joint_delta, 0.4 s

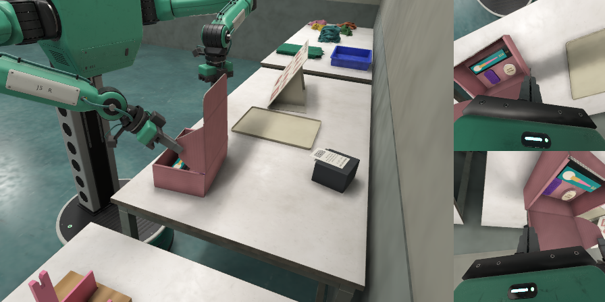R joints 100 55 -120 111 75 -20 12, 627 -181 981, 48 57 -67, -78 62 -3, 1. L joints 101 34 -106 110 92 -78 56, 537 117 1008, 4 2 -100, 32 95 3, 1. Torso joints 677. Base. Camera 1131 -714 1422, -46 72 -52, 82 57 5

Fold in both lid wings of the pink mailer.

R293536700595052355915499 L506472484530455514709499 B500500500
